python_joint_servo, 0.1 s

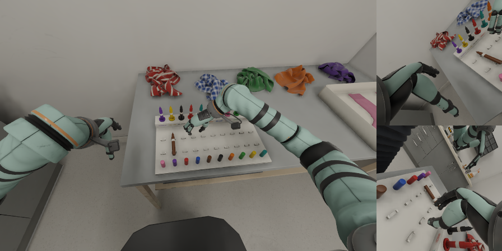R joints 49 43 -35 103 108 -85 -24, 475 -89 83, 15 9 -99, -10 99 8, 30, tips 13 18 105, 20 61 106, 5 61 106. L joints 49 49 -27 144 108 -153 133, 400 170 177, 0 0 -100, -100 0 0, 81, tips 13 10 103, 18 -89 104, 3 -90 105. Torso joints 223. Base. Camera 152 -11 540, 61 -9 -79, -13 -99 2
right.servo_j([0.851, 0.754, -0.607, 1.801, 1.887, -1.478, -0.415])
right.gripper.move(0.030)
right.move_thumb(0.013, 0.018, 0.105)
right.move_index(0.020, 0.061, 0.106)
right.move_middle(0.005, 0.061, 0.106)
left.servo_j([0.847, 0.853, -0.472, 2.512, 1.884, -2.669, 2.320])
left.gripper.move(0.081)
left.move_thumb(0.013, 0.010, 0.103)
left.move_index(0.018, -0.089, 0.104)
left.move_middle(0.003, -0.090, 0.105)
torso.move(0.223)
base.move(0.000, 0.000, 0.000)

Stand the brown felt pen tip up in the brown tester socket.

right.servo_j([0.989, 0.626, -0.739, 1.648, 1.920, -1.511, -0.235])
right.gripper.move(0.031)
right.move_index(0.020, 0.060, 0.106)
left.servo_j([0.846, 0.853, -0.470, 2.512, 1.885, -2.668, 2.319])
